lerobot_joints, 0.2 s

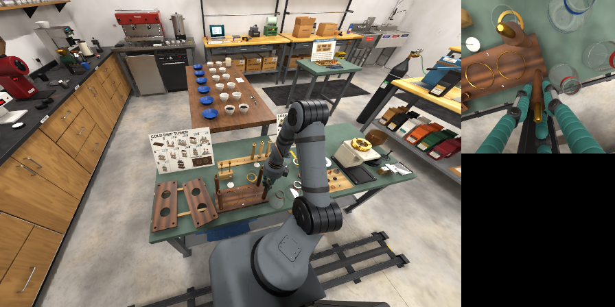R joints 61 -55 39 130 -2 12 146, 425 -164 178, 1 0 -100, 42 -91 0, 25. Torso joints 879. Base. Camera 18 151 952, 66 -16 -73, -23 -97 0
{"j1.pos": 60.6, "j2.pos": -55.0, "j3.pos": 39.3, "j4.pos": 129.8, "j5.pos": -2.3, "j6.pos": 12.1, "j7.pos": 145.8, "grip.pos": 19, "t1.pos": 878.7, "forward.pos": 0.0, "left.pos": 0.0, "turn_left.pos": 0.0}

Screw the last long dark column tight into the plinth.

{"j1.pos": 60.9, "j2.pos": -55.3, "j3.pos": 39.4, "j4.pos": 129.3, "j5.pos": -3.3, "j6.pos": 12.7, "j7.pos": 166.1, "grip.pos": 12, "t1.pos": 878.1, "forward.pos": 0.0, "left.pos": 0.0, "turn_left.pos": 0.0}
